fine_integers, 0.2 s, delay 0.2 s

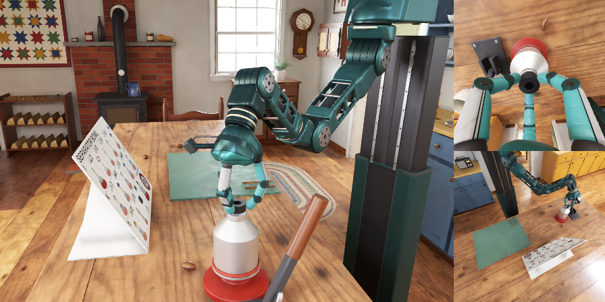R 642 155 200, 0 0 -100, -88 -48 0, 34, tips 0 -26 152, 21 12 153, -22 13 153. Base. Camera 1014 710 525, -51 -81 -31, -85 53 0
64197,15459,20015,-26975,16056,64,3425,0,-2615,15189,2144,1238,15290,-2197,1268,15290,0,0,0

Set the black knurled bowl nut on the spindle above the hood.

64149,15421,21718,-26962,16053,46,3721,0,-2698,15129,2352,1392,15198,-2351,1371,15198,-2,0,2
